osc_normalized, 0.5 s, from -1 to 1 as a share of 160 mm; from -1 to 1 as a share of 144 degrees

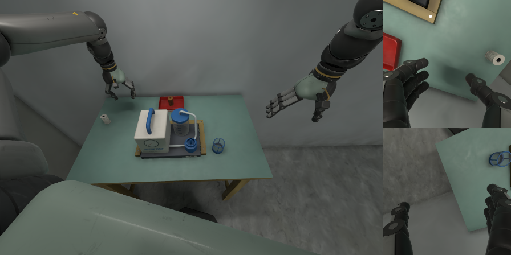R 534 -236 259, 0 0 -100, 0 100 0, 126, tips 0 -75 145, 23 74 147, 0 74 147, -23 74 147. L 584 494 147, 1 -1 -100, -57 82 -1, 63, tips 0 41 145, 23 -39 146, 0 -40 146, -23 -39 146. Base. Camera 127 20 617, 58 15 -80, 25 -97 0

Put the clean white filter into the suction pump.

[0.000, 0.002, 0.001, 0.000, 0.000, 0.000, -1.00, 0.000, 0.000, 0.000, 0.000, 0.000, 0.000, 0.000, 0.000, 0.000, 0.000, 0.000, 0.000, -0.423, 0.578, -0.146, 0.001, 0.001, 0.005, -0.01, 0.000, 0.000, 0.000, 0.000, 0.000, 0.000, 0.000, 0.000, 0.000, 0.000, 0.000, 0.000, 0.000, 0.000, 0.000]
